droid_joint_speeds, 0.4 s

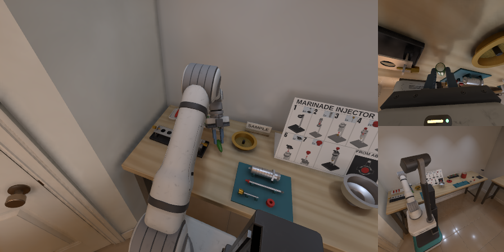R joints 85 49 84 -16 82 -20, 39 -506 59, -32 52 -79, -84 -54 -1, 23. Torso joints 516. Base. Head -67 43. Camera -44 73 693, 28 -67 -68, -92 -39 0

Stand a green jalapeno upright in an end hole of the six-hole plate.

[-0.01, -0.56, 0.66, 0.19, -0.71, -0.17, 0.81, 0.000, 0.000, 0.000, 0.000, 0.00, 0.00]
